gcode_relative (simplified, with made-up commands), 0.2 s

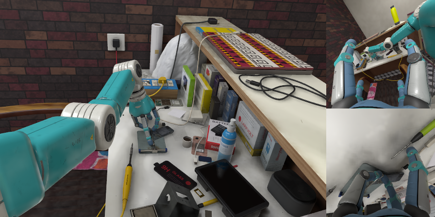R 590 -537 16, -6 -35 -94, -8 -93 35, 1, tips 0 -4 120, 75 0 122, 0 10 123, -75 0 122. L 339 61 326, 8 -99 -7, -95 -10 31, 126, tips 0 73 123, 73 0 123, 0 -73 123, -73 0 123. Camera -131 -443 528, 85 -16 -51, -14 -99 7

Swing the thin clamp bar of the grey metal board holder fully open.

T1 G91 G1 X0.3 Y0.8 Z-1.6 A-3.8 B0.1 C0.1 S0.0
T1 M100 (thumb) 0.0 -1.1 1.5
